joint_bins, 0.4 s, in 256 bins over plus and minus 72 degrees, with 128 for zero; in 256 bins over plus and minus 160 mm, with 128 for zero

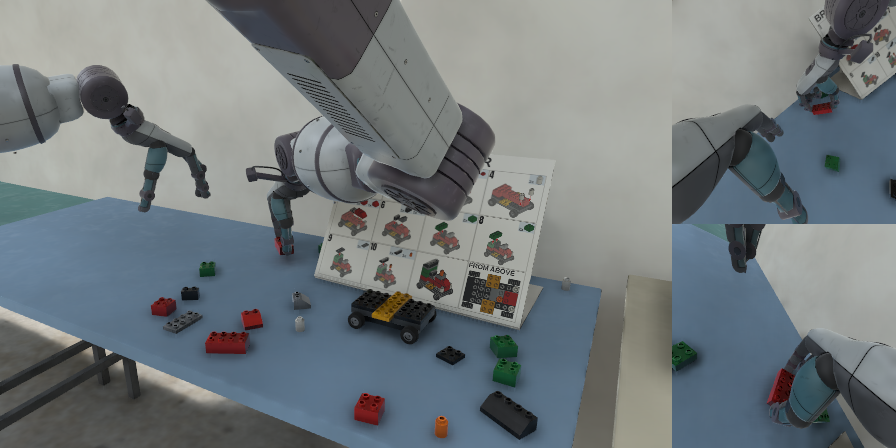R joints 69 7 -78 70 45 -48 15, 716 244 47, 0 1 -100, 63 77 1, 35, tips 21 20 153, 21 97 155, 9 55 80. L joints 9 58 -4 121 42 -64 24, 559 403 164, -1 1 -100, -99 10 1, 119, tips 21 14 152, 30 -130 154, 6 -130 154. Torso joints 534. Base. Camera -119 -468 447, 79 53 -31, 56 -83 -1

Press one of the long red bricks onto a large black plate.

128 145 133 164 114 105 158 45 128 128 128 128 128 128 128 129 127 128 128 128 128 128 128 128 255 128 128 128 128 128 128 128 128 128 128 128 128 128
